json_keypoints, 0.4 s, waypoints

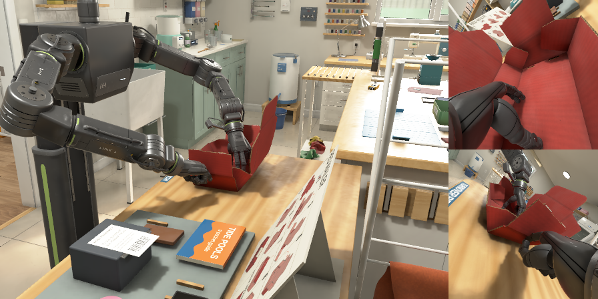R 491 -198 36, 16 23 -96, 56 78 28, 0, tips 28 65 79, 23 91 103, 4 34 54, -8 31 49, -19 31 46. L 531 36 14, 1 -1 -100, -61 80 -1, 71, tips 12 3 104, 19 -79 106, 5 -81 104, -8 -34 54, -18 -33 49. Base. Camera 879 -1169 535, -29 89 -34, 95 31 2
{"right": {"points": [471.5, -225.4, 151.3, 485.4, -206.2, 33.3, 496.5, -190.5, 38.8], "thumb": [27.7, 65.4, 78.9], "index": [23.3, 90.6, 102.6], "middle": [4.4, 34.2, 53.7], "ring": [-8.2, 31.4, 49.4], "little": [-18.7, 31.1, 45.9]}, "left": {"points": [530.2, 37.4, 133.6, 503.5, 72.3, 13.1, 558.5, -0.1, 14.2], "thumb": [12.3, 3.5, 104.2], "index": [19.4, -79.2, 105.7], "middle": [4.9, -80.9, 104.4], "ring": [-8.3, -33.8, 53.6], "little": [-17.7, -32.8, 48.7]}, "base": [0.0, 0.0, 0.000]}

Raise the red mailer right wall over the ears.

{"right": {"points": [481.0, -180.8, 170.9, 487.3, -171.8, 51.0, 498.7, -155.7, 54.5], "thumb": [27.9, 65.4, 79.4], "index": [25.3, 93.6, 101.6], "middle": [4.3, 34.2, 53.6], "ring": [-8.2, 31.6, 49.6], "little": [-18.5, 31.1, 46.3]}, "left": {"points": [530.0, 38.7, 116.8, 503.2, 73.5, -3.0, 555.9, 4.0, -3.3], "thumb": [12.4, -0.4, 104.2], "index": [19.4, -79.3, 106.1], "middle": [4.9, -79.8, 105.1], "ring": [-8.4, -33.6, 53.5], "little": [-17.3, -32.6, 48.8]}}
